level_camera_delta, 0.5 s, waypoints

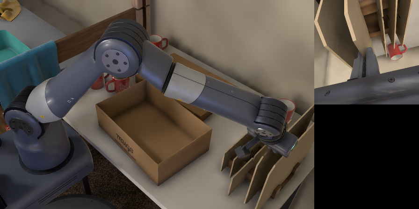R 315 690 579, 35 87 35, -71 0 71, 3. Base. Camera 914, 0 68 74, 100 0 0

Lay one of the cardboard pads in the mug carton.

R500400500500501501497 B500500500
